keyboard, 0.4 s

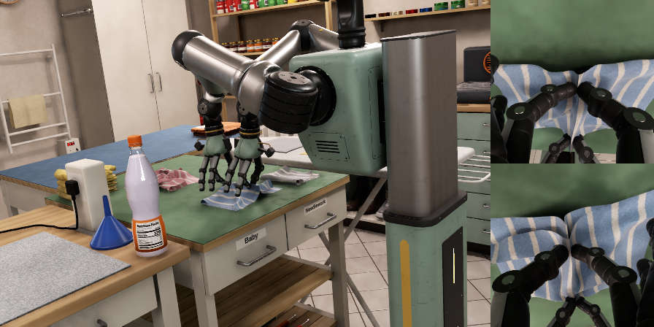R -31 437 1530, -10 99 8, -67 -1 -74, 1, tips 0 -13 144, 23 78 145, 0 6 147, -23 77 145. L -111 439 1599, 9 99 -9, 69 1 73, 0, tips 0 14 144, 23 -77 145, 0 -3 144, -23 -78 145. Base. Camera 1347, -2 24 97, 99 10 0

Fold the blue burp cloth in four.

R> a1 r14 s1 x1 L> d1 r15 w1
